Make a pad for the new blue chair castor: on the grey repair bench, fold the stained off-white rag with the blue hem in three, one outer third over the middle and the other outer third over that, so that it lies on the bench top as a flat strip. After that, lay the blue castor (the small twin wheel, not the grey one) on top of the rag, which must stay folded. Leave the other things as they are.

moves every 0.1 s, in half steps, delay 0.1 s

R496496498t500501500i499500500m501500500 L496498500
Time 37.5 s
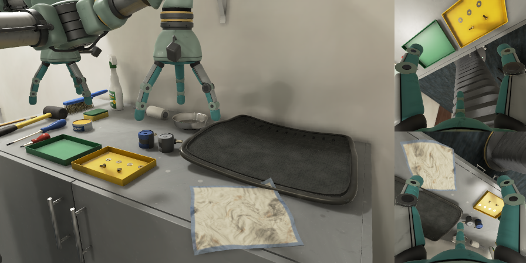C520 R490538387500600500413500550142t500418647i571541647m429541647e429498415 L411543438500600500587500450142t500582647i571459647m429459647e344481461

R506510498500494498500t500509500i492496500m508496500 L486498506
R518532498500486496500t500512500i490494500m510494500 L468498518
R536560498498474494500t500511500i491494500m509494500 L448498533
R550584501498464492500t500508499i491495499m509495499 L429496547
R558598501498458490500t500506500i491495500m509495500 L417496555
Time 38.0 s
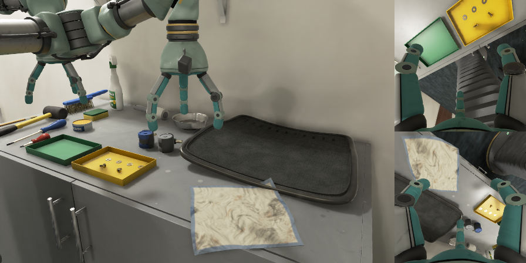C520 R494544387502600499409502541123t500431647i560535647m440535647e430502415 L405543442500600500587500450142t500582647i571459647m429459647e340481464

R562606499498456490500t500505500i491495500m509495500 L411498557
R562606497498456490500t500506500i490494500m510494500 L409498557
R562608497498460490500t500507500i496498500m504498500 L409498557
R552594497498468492500t500508500i496498500m504498500 L411496557
R538570498500478494500i500499500m500499500 L411498557
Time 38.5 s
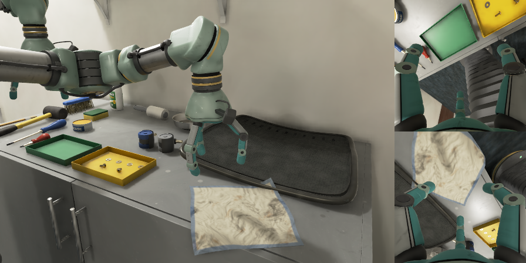C520 R508568387508600499401508511098t500441647i548528647m452528647e437523409 L387543454500600500587500450142t500582647i571459647m429459647e321480472

R522540498500488496500t500505500i486492499m514492499 L411498557
Rt500499500i498499500m502499500 L411498557
R500504500t500502500 L411498557
R496498500 L411498557
L423498549
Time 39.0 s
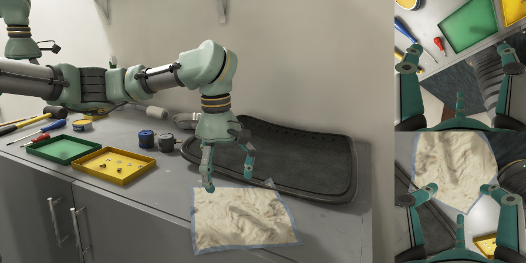C520 R512575387510599499401510503089t500445647i544526647m456526647e440531404 L369543467500600500587500450142t500582647i571459647m429459647e300480475

L442498537
L466496522
hold
L494498502
L498498498
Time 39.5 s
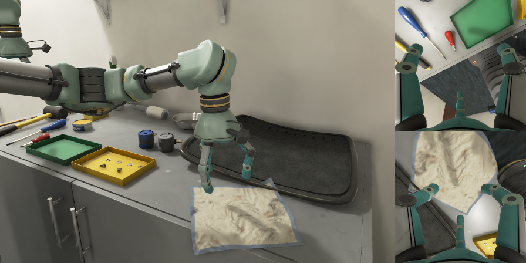C520 R512575387510599499401510503090t500447647i545526647m455526647e440532404 L359543474500600500587500450142t500582647i571459647m429459647e288480475

hold
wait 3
R498494498 L498496496
R498494496
L496496496
hold
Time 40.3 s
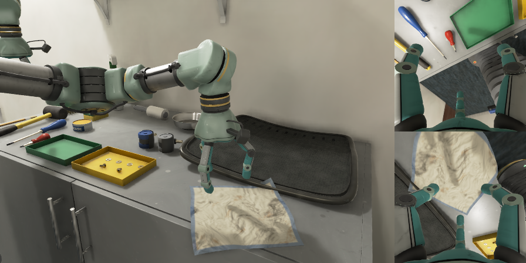C520 R512575387510599499401510503090t500447647i545526647m455526647e440531404 L359543474500600500587500450142t500582647i571459647m429459647e288480474

hold
hold
R498518498
R498542498
R498570498
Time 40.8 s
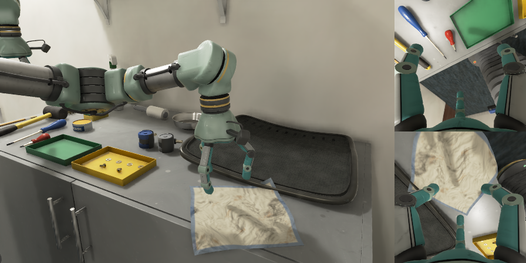C520 R512575387510599500401510503090t500447647i545526647m455526647e440532404 L359543473500600500587500450142t500582647i571459647m429459647e288480474

R500582498
R500570498
R500546498
R498526498
R498518498
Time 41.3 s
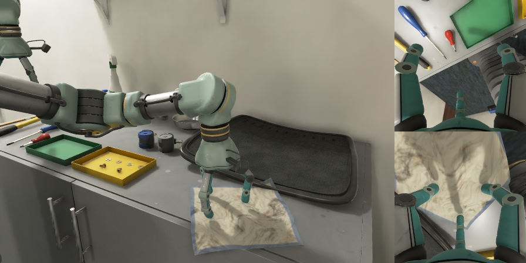C520 R512591387510599499401510503090t500447647i545526647m455526647e438543400 L359543473500600500587500450142t500582647i571459647m429459647e288480474

R498512498
R498512498
Rm499500500
hold
Rm499501500
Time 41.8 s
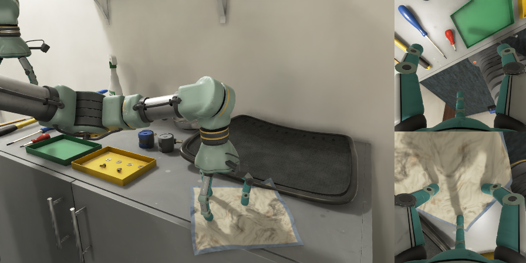C520 R512592387510599500401510503089t500447647i546526646m455526646e438544399 L358543473500600500587500450142t500582647i571459647m429459647e288480474

hold
hold
R488506510502510498500
R476502522502520498500i500501501m498501501
R462502540502534498500
R451502551500542498500i499503501m498502501 L500496498
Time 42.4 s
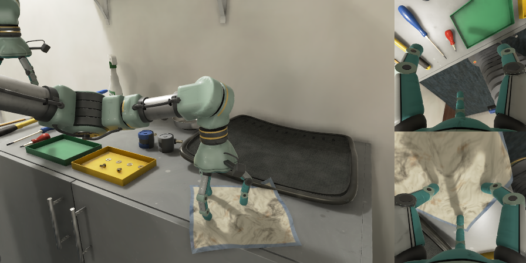C520 R512592388510599499401510506089t500447647i547525646m455526646e437544400 L358543473500600500587500450142t500582647i571459647m429459647e288480474

R443504555500544498500m498502501
R439504555500542500500i498504501
R437504553502540500500m497502501
R437504551502538500500
R435504549500532500500i499503500m498502500
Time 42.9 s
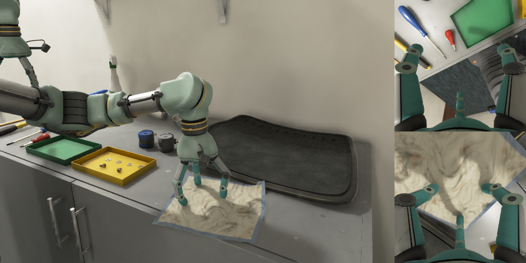C520 R502592398510599496407511534090t500447647i546526647m455526647e426546406 L358543474500600500587500450142t500582647i571459647m429459647e288480474

R435504547500526500500
R446504537500516500500
R460502524500510500500
R478496512m499502500
R490486502i501502500
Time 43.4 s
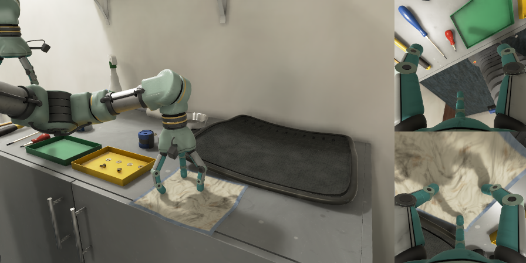C520 R489592409509599495416511552090t500447647i545527647m453526647e414546410 L358543474500600500587500450142t500582647i571459647m429459647e288480474

R496468500i501501500m500502500
R498454498i501499500m501500500
R498450498i501498500m501499500
R498456496
R500472496
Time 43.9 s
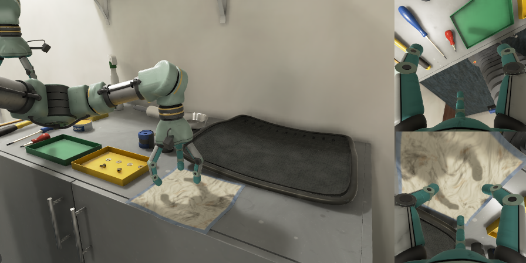C520 R487586409509599494416511553092t500447647i546528647m453528647e413542412 L359543474500600500587500450142t500582647i571459647m429459647e288480474

hold
hold
R500496498
hold
hold
R490494462516512498500t500508500i493496500m507496500
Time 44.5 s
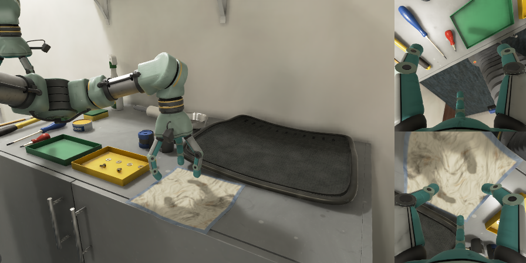C520 R487583409509599494416511553091t500447647i546527647m453527647e413539413 L359543474500600500587500450142t500582647i571459647m429459647e288480474

R483492424530526498500t500512500i490494500m510494500
R475494388546540499500t500511500i490494500m510494500
R469498374552546499500t500512500i490494500m510494500
R468510368554546495500t500512500i489494500m511494500
R468524372552542491500t500512500i489494500m511493500
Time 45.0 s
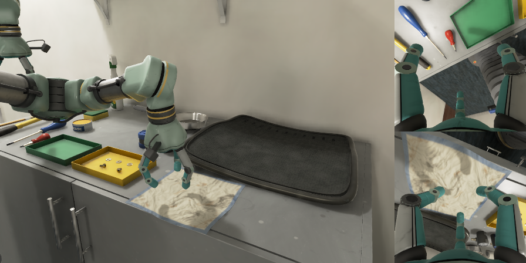C520 R484582395511598515428497569067t500460647i536521647m464521647e415539413 L358543474500600500587500450142t500582647i571459647m429459647e288480474

R473542390550534487500t500504499i495497499m505497499
R479554414550526485500t500515495i482489493m519489493e574508463
R489560450546516483500t500503499i497498499m504498499e564506467
R496560480542508481500t500512496i486492494m514492494e550508471
R502546502532502482500t500495502i505503503m494503503e524518478
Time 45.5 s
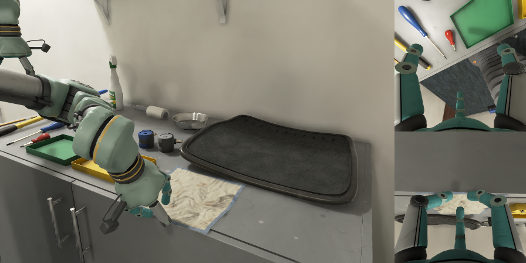C520 R479591374527584547445473579028t500477644i519511643m481511644e430539407 L359543473500600500587500450142t500582647i571459647m429459647e288480474

R506528512524500486500t500495502i505503503e508520486
R506514512516500490500t500493503e496516494
R504510510510500494500
R500508504
hold
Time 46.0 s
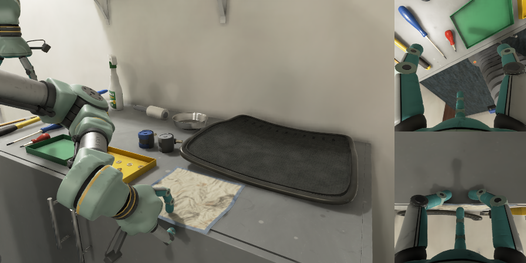C520 R481598377535571561443465574039t500472646i524513646m476514646e433543403 L359543474500600500587500450142t500582647i571459647m429459647e288480474

R500502500
hold
Ri500502500
Rm501500500
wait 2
R498496498t500505500i496499500m505498500
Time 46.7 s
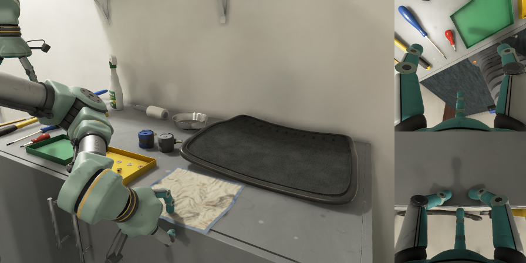C520 R481599377536571561442465574041t500472647i525513646m475514647e433544403 L359543473500600500587500450142t500582647i571459647m429459647e288480474

R498494496
R498492496t500505500m505497500
R498490496t500506500i495498500m506497499
R498490496t500506500m506496499
R498490496t500506499i495498500m506497499
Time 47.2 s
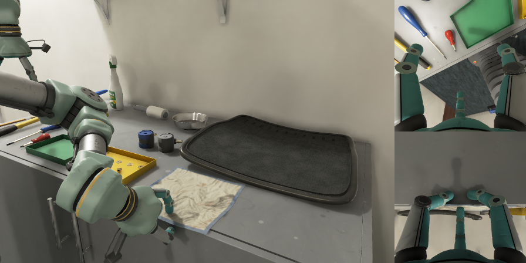C520 R481598377535571561443465574034t500476647i522512647m477513647e433543403 L359543473500600500587500450142t500582647i571459647m429459647e288480474

R498490496t500507499i495498500m505497500
R498490496t500507499i495498500m505497500
R498490496i495498500m505497500e508488502
R498490496t500506500i494498500m505497500e514480504
R498490496t500506500i494498500m505497500e518474504
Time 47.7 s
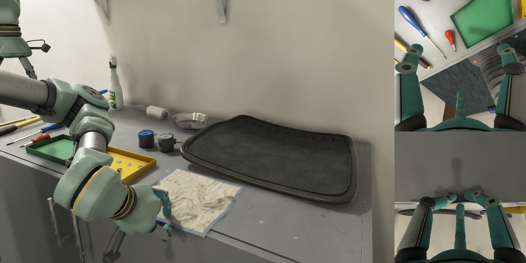C520 R480597376535571561443465574020t500483647i517509647m485509647e434542403 L359543473500600500587500450142t500582647i571459647m429459647e288480474

R498490496t500506499i494497499m505497499e518472502
R498490496t500507499i493497499m505497499
R498490496t500507499i494497499m505497499
Rt500506499i494498499m504497500
R498494498t500507499i494498499m504498500
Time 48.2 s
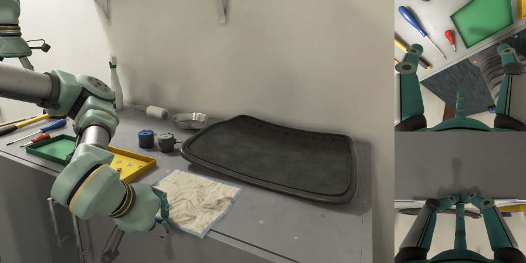C520 R480595375535571561443465574004t500490648i509504647m492505647e438537403 L359542473500600500587500450142t500582647i571459647m429459647e288480474

Rt500507499i495498500m505497500
Rt500508499i494498500
Rt500508498i493497499m502499499
Rt500506497i495498498m505497498
Rt500510495i490495495m510494495
Rt500513493i486493492m514491492
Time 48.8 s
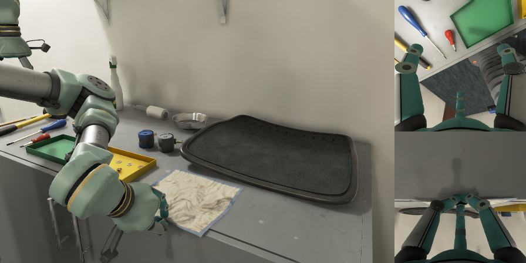C520 R480595375535571561443465574000t500493649i507503649m492505649e438537403 L359543473500600500587500450142t500582647i571459647m429459647e288480474

R500496502498500502500t500515492i484492490m517490490
R502492506486500508500
R504484508472500516500
R506478514456500525500
R508472516446500531500m516490490
R512468518440500533500
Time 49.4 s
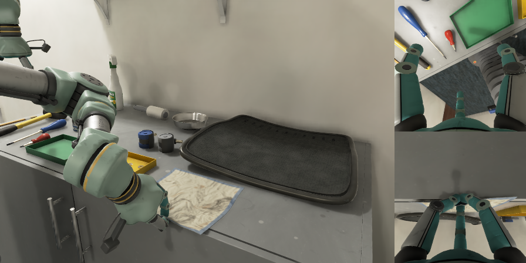C520 R480594376528582550445471578000t500493649i507502649m492505648e432535407 L359543473500600500587500450142t500582647i571459647m429459647e288480474

R514468520438500533500
R512472516436500535500t500514493i485493491m515490491
R512474514436500535500t500511495i489495494m512492494
R512478516436500535500t500510496i491496495m510493495
R514482518436500533500
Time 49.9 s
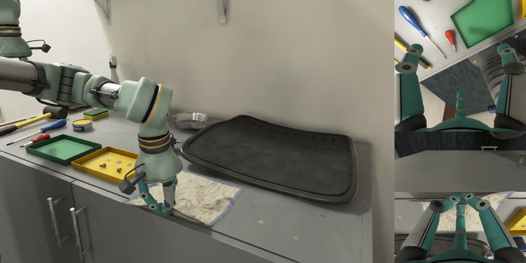C520 R482589379503600508450495586000t500493649i507502648m492505649e422530414 L359543474500600500587500450142t500582647i571459647m429459647e288480474

R516484524436500533500
R520488528440500533500i490496495
R526492540448500529500
R529494546454500525500
R533498554466500520500
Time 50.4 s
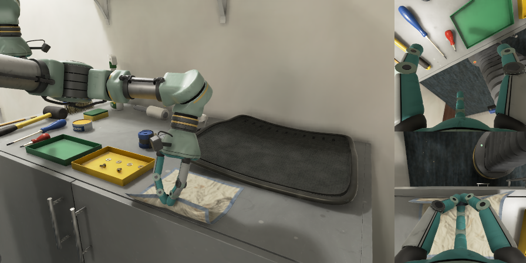C520 R485586384479590463447521582000t500494649i507503649m492506649e427529412 L359543474500600500587500450142t500582647i571459647m429459647e288480474

R535502560478500512500
R537506564t500509495
R535508564508498496500t500510495i489495494m512492494
R531510558522498488500t500511494i488494493m513491492
R523506544526500486500t500512494i487493492m514490492
